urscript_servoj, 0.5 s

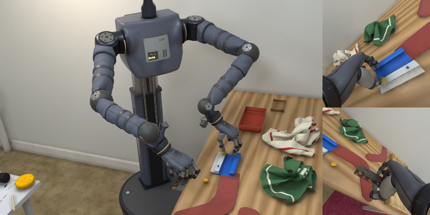R joints 63 24 -56 51 79 -54 -33, 720 -158 144, 5 5 -100, 69 72 8, 20, tips 17 22 107, 17 70 108, 6 45 63, -10 43 56, -22 42 51. L joints 81 22 -120 95 -133 83 -45, 532 143 53, 1 0 -100, -70 -71 0, 31, tips 15 -24 124, 24 -70 126, 6 -70 125, -10 -40 64, -21 -39 59. Torso joints 770. Camera 1695 -594 1025, -82 31 -48, 39 92 -7
servoj([1.0983, 0.4146, -0.9789, 0.8893, 1.3703, -0.9423, -0.5840]) # right
rq_move(201) # right
set_thumb([0.017, 0.022, 0.107]) # right
set_index([0.017, 0.070, 0.108]) # right
set_middle([0.006, 0.045, 0.063]) # right
set_ring([-0.010, 0.043, 0.056]) # right
set_little([-0.022, 0.042, 0.051]) # right
servoj([1.4175, 0.3857, -2.0858, 1.6647, -2.3281, 1.4444, -0.7872]) # left
rq_move(173) # left
set_thumb([0.015, -0.024, 0.124]) # left
set_index([0.024, -0.070, 0.126]) # left
set_middle([0.006, -0.070, 0.125]) # left
set_ring([-0.010, -0.040, 0.064]) # left
set_little([-0.021, -0.039, 0.059]) # left
set_torso([0.770])

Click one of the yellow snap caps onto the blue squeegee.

servoj([1.1069, 0.3952, -0.9774, 0.8492, 1.3773, -0.9436, -0.6060]) # right
rq_move(241) # right
set_thumb([0.016, 0.025, 0.105]) # right
set_index([0.018, 0.064, 0.106]) # right
set_ring([-0.011, 0.044, 0.055]) # right
servoj([1.3751, 0.3655, -2.1003, 1.6024, -2.3492, 1.4071, -0.7890]) # left
set_thumb([0.015, -0.023, 0.124]) # left
set_ring([-0.010, -0.040, 0.066]) # left
set_torso([0.769])
